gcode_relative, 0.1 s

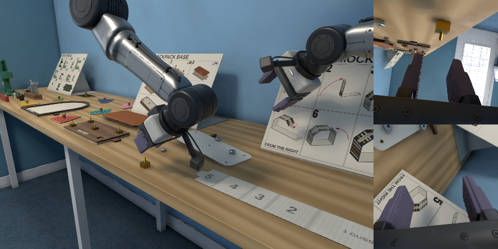R 156 55 174, 56 53 -64, 47 44 76, 70. L 24 341 71, 38 70 -61, -87 48 0, 36. Base. Camera -513 126 275, 94 21 -27, 22 -98 -1

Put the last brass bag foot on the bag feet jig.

T2 G91 G1 X1.1 Y2.2 Z-6.0
